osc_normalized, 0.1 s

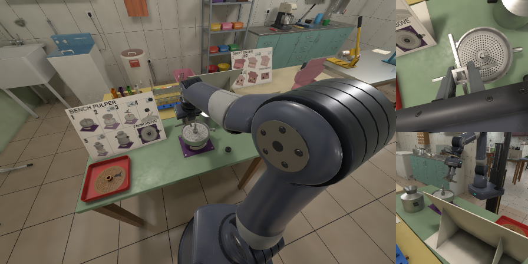R 483 235 242, 37 18 -91, 44 -90 0, 22. Camera 19 158 675, 66 3 -75, 5 -100 0

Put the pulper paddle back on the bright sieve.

[0.086, -0.077, -0.023, 0.007, 0.009, -0.046, 0.79]
